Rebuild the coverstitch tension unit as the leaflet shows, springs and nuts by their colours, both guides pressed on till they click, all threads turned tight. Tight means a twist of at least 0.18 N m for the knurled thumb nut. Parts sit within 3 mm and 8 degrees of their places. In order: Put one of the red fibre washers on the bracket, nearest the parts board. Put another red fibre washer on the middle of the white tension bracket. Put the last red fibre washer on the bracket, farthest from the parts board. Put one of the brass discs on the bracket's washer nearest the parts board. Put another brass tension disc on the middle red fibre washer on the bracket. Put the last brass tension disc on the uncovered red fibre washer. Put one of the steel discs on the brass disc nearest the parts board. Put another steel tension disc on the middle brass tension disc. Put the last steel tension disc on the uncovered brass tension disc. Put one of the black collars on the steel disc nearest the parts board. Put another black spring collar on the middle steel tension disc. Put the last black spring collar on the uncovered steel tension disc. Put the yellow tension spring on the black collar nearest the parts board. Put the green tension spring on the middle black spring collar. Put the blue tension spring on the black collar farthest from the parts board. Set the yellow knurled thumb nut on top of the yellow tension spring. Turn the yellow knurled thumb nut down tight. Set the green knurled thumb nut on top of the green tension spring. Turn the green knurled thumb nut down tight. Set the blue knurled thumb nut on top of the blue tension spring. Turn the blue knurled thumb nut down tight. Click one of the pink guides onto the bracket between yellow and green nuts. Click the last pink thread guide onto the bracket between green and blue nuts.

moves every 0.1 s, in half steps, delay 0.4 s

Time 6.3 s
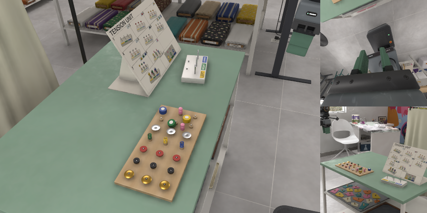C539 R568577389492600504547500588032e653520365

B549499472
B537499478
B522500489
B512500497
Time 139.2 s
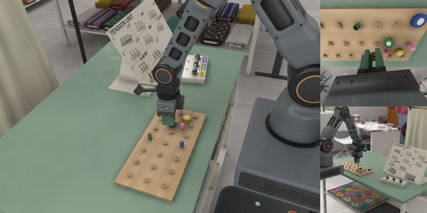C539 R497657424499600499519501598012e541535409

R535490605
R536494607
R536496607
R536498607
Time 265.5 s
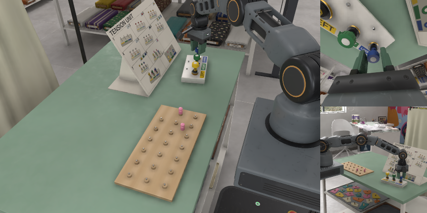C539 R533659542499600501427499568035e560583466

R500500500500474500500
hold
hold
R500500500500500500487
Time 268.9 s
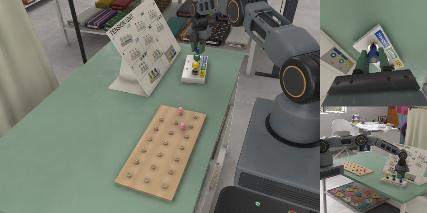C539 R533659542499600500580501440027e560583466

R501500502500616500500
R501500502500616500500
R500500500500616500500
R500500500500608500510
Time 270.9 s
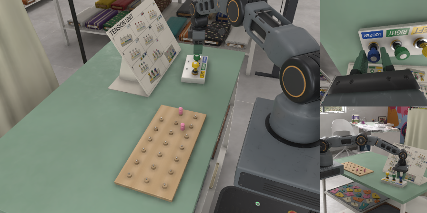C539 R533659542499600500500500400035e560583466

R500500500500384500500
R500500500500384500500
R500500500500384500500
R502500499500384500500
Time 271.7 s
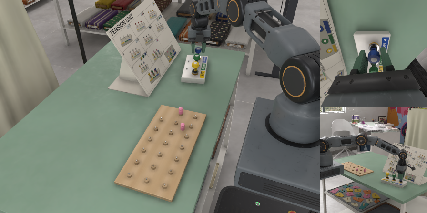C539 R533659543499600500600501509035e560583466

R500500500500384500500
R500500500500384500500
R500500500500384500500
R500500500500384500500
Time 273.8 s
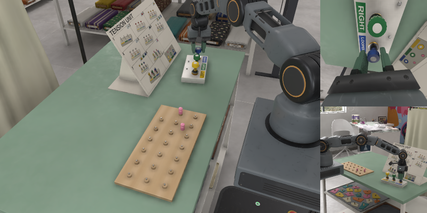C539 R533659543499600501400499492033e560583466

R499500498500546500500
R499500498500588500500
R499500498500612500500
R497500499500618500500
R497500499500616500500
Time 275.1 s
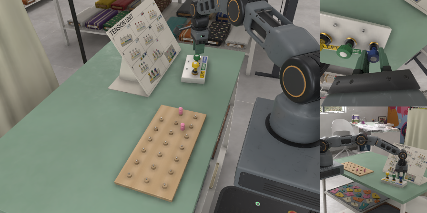C539 R533659542499600500491500600027e560583466

R496500502501618502500
R499500503501616502500
R499500503501616502500
R499500503500618500500
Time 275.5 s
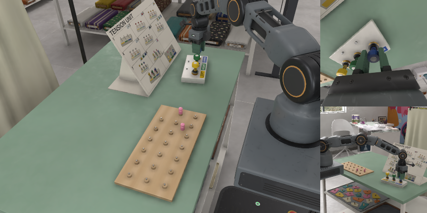C539 R533659542499600500568500573027e560583466

R499500503500618500500
R499500503500618500500
R499500503500616500500
R501500502500616500500
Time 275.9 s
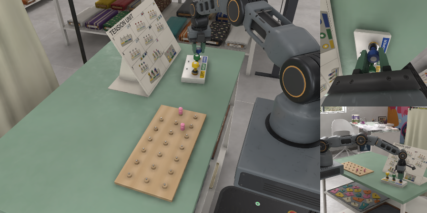C539 R533659542499600500600501499027e560583466

R501500502500616500500
R501500502500616500500
R501500502500616500500
R501500502500616500500
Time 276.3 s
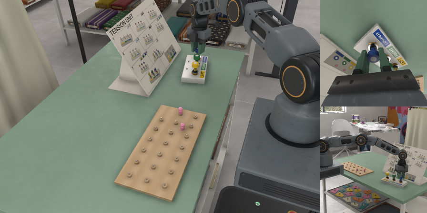C539 R533659542499600500566501425027e560583466

R501500502500616500500
R503500501500616500500
R502500499500608500510
R502500499500570500508
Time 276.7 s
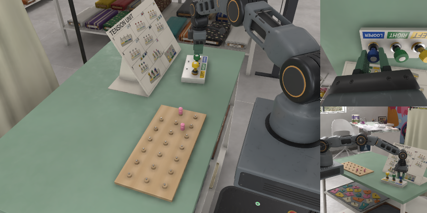C539 R533659542499600500489500401027e560583466

R500500500500528500500
hold
R500500500500492500500
R499500498500452500500
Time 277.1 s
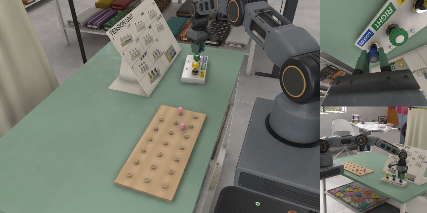C539 R533659543499600501420499440027e560583466

R499500498500412500500
R497500499500388500500
R498500501500384500500
R500500500500384500500
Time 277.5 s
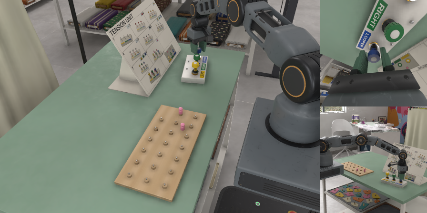C539 R533659543499600501414499449035e560583466

R500500500500384500500
R500500500500384500500
R500500500500384500500
R500500500500384500500
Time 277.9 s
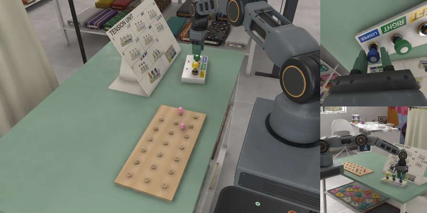C539 R533659542499600501469500405035e560583466

R503500501500384500500
R502500499500384500500
R502500499500386500500
R500498500500386500500
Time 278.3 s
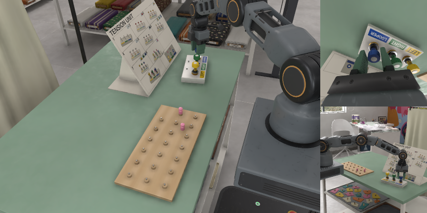C539 R533659542499600500550501413035e560583466

R500498500500384500500
R500500500500384500500
R500500500500384500500
R500500500502384499500
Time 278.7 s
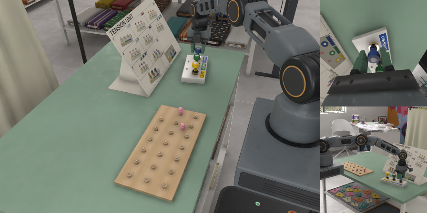C539 R533659542499600500598501478035e560583466

R500500500502384499500
R500500500500384500500
R500500500500384500500
R500500500500384500500
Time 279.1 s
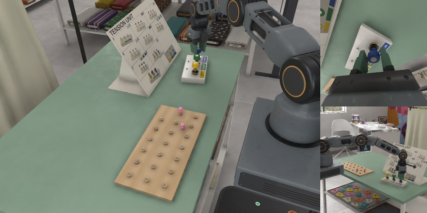C539 R533659542499600500582501558035e560583466

R500500500500384500500
R500500500500384500500
R500500500500384500500
R500500500500384500500
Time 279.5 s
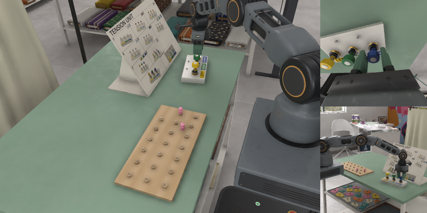C539 R533659542499600500512500599035e560583466

R500500500500384500500
R500500500500384500500
R500500500500392500500
R500500500500432500500
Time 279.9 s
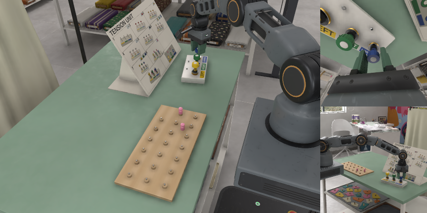C539 R533659542499600500443499582035e560583466

R499500498500474500500
hold
R500500500
hold
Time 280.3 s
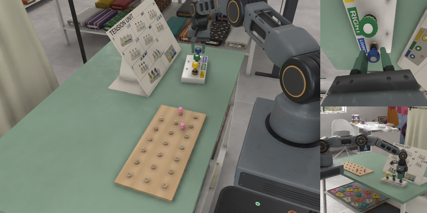C539 R533659543499600500400499504035e560584466

R500500500500500500484
hold
hold
hold
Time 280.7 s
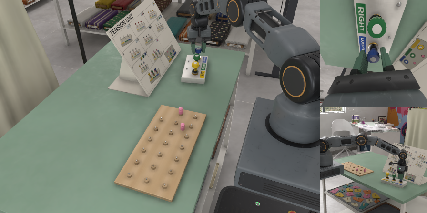C539 R533659542499600500400499492035e560583466

hold
hold
R500500500501506502500
R500500500501542502500
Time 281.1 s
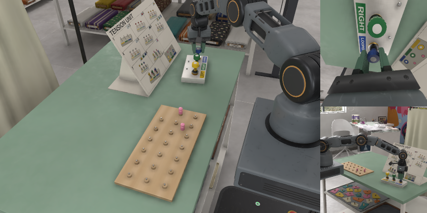C539 R533659542499600500400499492027e560583466

R497500499500582500500
R500500500500604500504
R500500500500608500500
R500500500500608500500
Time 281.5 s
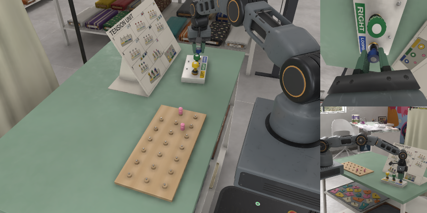C539 R533659542499600501400499497026e560583466

R500500500500608500500
R498500501498608501500
R498500501498608501500
R498500501500608500500
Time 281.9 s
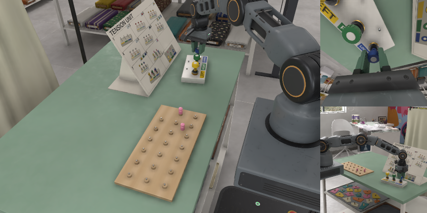C539 R533659542499600501418499557025e560583466

R498500501500608500500
R498500501500608500500
R498500501500608500500
R498500501500608500500
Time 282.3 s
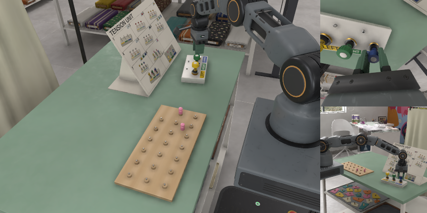C539 R533659542499600501491499600025e560583466

R498500501500608500500
R498500501500608500500
R498500501500608500500
R499500503500608500500
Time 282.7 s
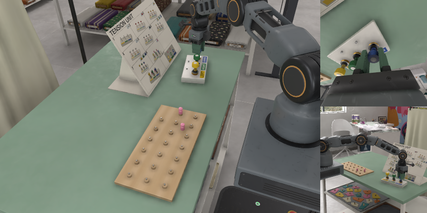C539 R533659542499600501563500577025e560583466

R499500503501604502500
R500500500501588502500
R500500500501570502500
R500500500500562500500
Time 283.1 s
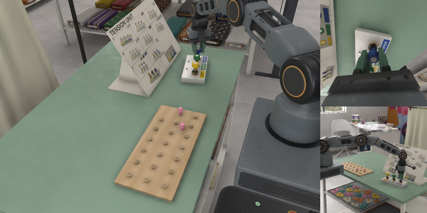C539 R533659542499600500599501511025e560583466

R500500500500560500500
R500500500500558500500
R500500500500558500500
R500500500500558500500
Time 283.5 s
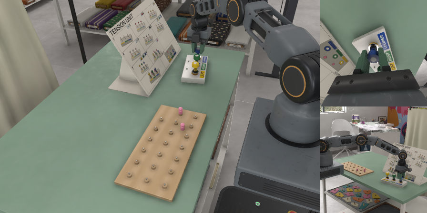C539 R533659542499600501588501453025e560583466

R500500500500556500500
R500500500500536500500
R500500500500516500500
hold
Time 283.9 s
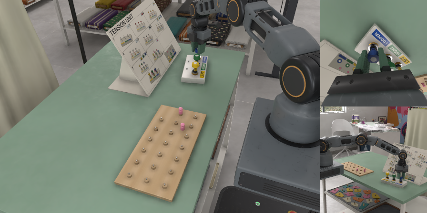C539 R533659542499600500562501421025e560583466

hold
R500500500500502500510
hold
hold
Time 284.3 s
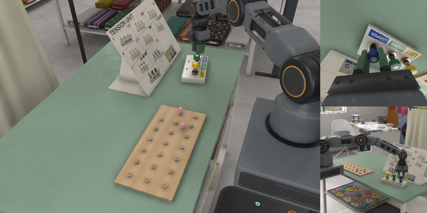C539 R533659542499600500545501410025e560583466

hold
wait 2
R500494500500498500500
R500470500500488500500
R496446493500476500488
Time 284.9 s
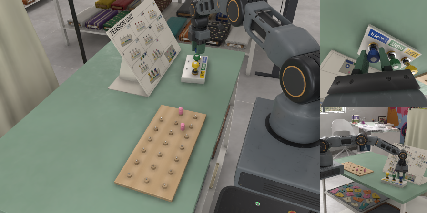C539 R533659542499600500544501410034e560583466

R488448459500456500500
R478466421500436500500
R472480400500426500500
R473488397498426501500
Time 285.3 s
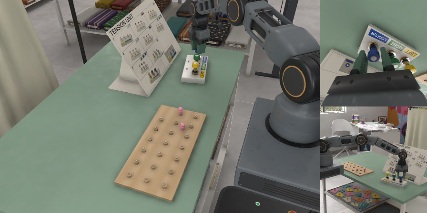C539 R533657542499600500547501412035e560582466

R473494397497426499500
R473498397497426499500
R470498396500426500500
R471500398498426501500
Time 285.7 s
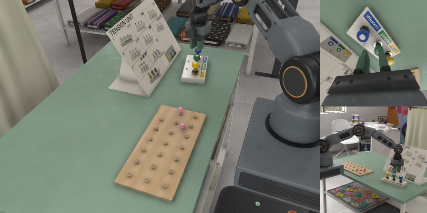C539 R529649529499600501578501437023e559562458

R471502398498426501500
R473506397500426500500
R473506397500426500500
R472506400499426498500
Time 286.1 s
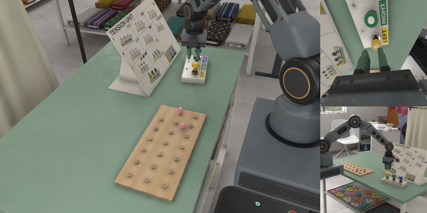C539 R524648508499600501599501486023e556549447

R472510400497426499500
R472512400498426501500
R472516400498428501500
R474520403500428500500
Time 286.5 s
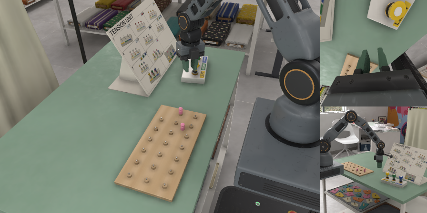C539 R518649486499600501592501539023e554540436

R475530410498430501500
R477534420498438501500
R486538446498462501500
R494536474
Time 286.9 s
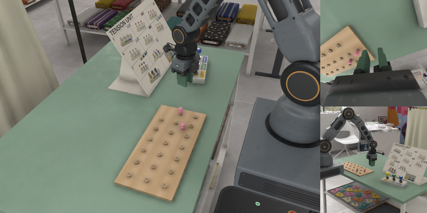C539 R512652465499600500560500580023e551536427

R498522492500498500500
R499508498
hold
hold
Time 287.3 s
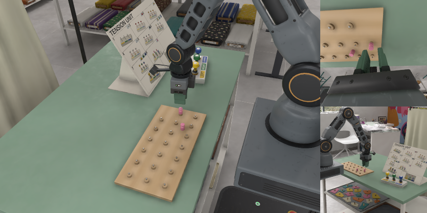C539 R508659449499600500522500598023e545537422

hold
hold
R500512500
R500524500
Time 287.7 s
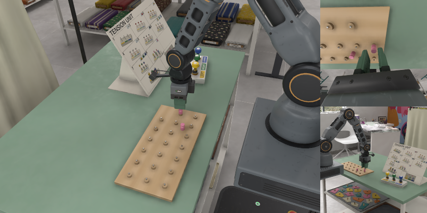C539 R508662448499600500520500598023e543539423

R500532500
R500532500501500502500
R500526500
R502516499
hold
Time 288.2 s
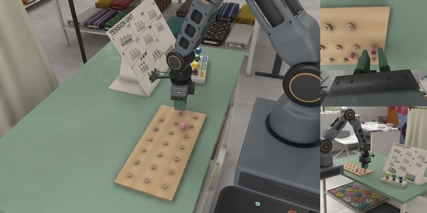C539 R507664448499600500521500598023e542540424

R500502500
R500500500500500500484
R500500500
hold
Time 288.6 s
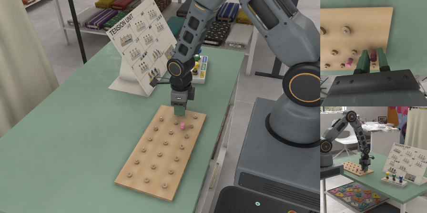C539 R507669448498600500521500598023e539543426

hold
hold
hold
R500496500
R502476504
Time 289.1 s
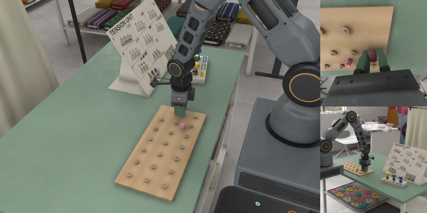C539 R508670448498600500521500598023e539544426

R504454512
R506442539
R510440569
R513450592499500498500
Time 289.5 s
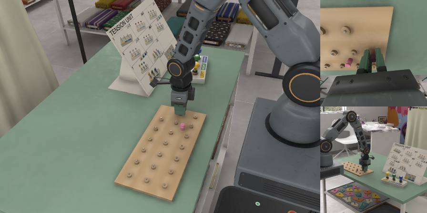C539 R508669448499600500521500598014e539543426

R515462605
R516476608
R517482610
R517486610
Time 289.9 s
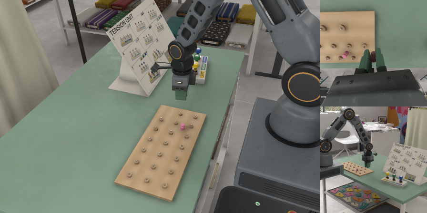C539 R509657458498600500521500598014e546538426

R516492613
R516496613
R516500613
R516504613
